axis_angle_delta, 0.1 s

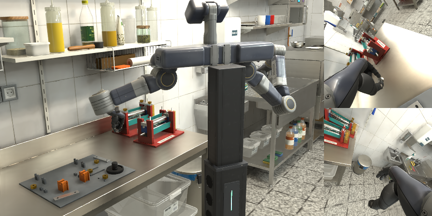R 282 -461 362, 0 0 -100, 100 1 0, 70, tips 15 4 124, 24 89 126, 6 89 125, -10 41 65, -22 39 59. L 429 364 170, 18 10 -98, -45 89 1, 5, tips 15 -33 124, 16 -60 125, 7 -46 63, -10 -43 56, -22 -42 51. Base. Camera -1357 740 768, 91 -33 -26, -35 -94 -3

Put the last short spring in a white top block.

right position: 0.0 0.0 0.0; gripper: 7.0; thumb: 0.0 0.0 0.0; ring: 0.0 0.0 -0.1; little: 0.0 0.0 0.0
left position: 2.8 -4.3 1.3; rotation: -0.07 -0.12 0.99 2.0; gripper: 0.0; thumb: 0.1 -1.2 -0.4; index: 0.2 1.4 -0.5; middle: 0.0 0.1 0.1; ring: 0.0 0.0 0.0; little: 0.0 0.0 0.0
base: 0.0 0.0 0.0
